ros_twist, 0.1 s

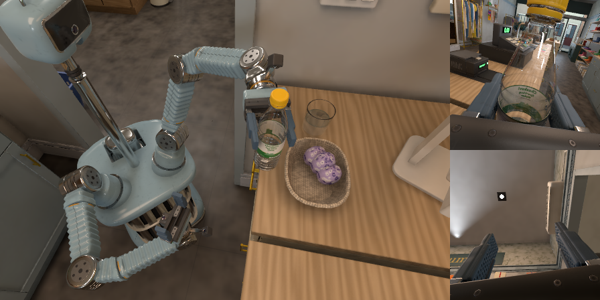R 480 40 933, 0 1 100, -60 80 0, 84. L 554 283 1143, 87 -50 -1, -50 -87 0, 62. Camera 744 52 1542, -47 29 -83, 56 83 -3

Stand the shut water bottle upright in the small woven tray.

right_twist: {linear: {x: 0.000, y: 0.000, z: 0.000}, angular: {x: 0.00, y: 0.00, z: 0.00}}
right_gripper: {position: 0.084}
left_twist: {linear: {x: 0.184, y: 0.173, z: -0.018}, angular: {x: -0.04, y: 0.02, z: 0.32}}
left_gripper: {position: 0.058}
